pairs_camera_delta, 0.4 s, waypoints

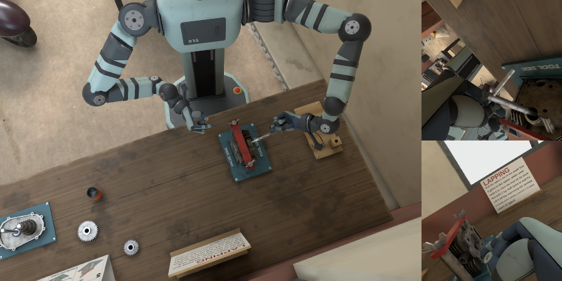R 1 -56 1315, 98 20 9, -16 94 -29, 0, tips 17 37 67, 15 40 104, 5 37 62, -8 34 55. L 214 -38 1262, -90 38 19, 10 62 -78, 0, tips 12 -52 97, 18 -35 103, 4 -24 94, -9 -37 46. Base. Camera 1335, -2 -31 -95

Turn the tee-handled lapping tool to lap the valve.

R: position x=+0 y=-1 z=+0 thumb thumb_x=+0 thumb_y=+0 thumb_z=+0 index index_x=+0 index_y=-1 index_z=+0 middle middle_x=+0 middle_y=+0 middle_z=+0 ring ring_x=+0 ring_y=+0 ring_z=+0 | L: position x=+8 y=-7 z=+20 rotation rx=-49.8 ry=+21.8 rz=+10.8 thumb thumb_x=+6 thumb_y=-19 thumb_z=-15 index index_x=-4 index_y=+14 index_z=-9 middle middle_x=+0 middle_y=+1 middle_z=-1 ring ring_x=+0 ring_y=+0 ring_z=+0 | base forward=+0 left=+0 turn_left=+0.0
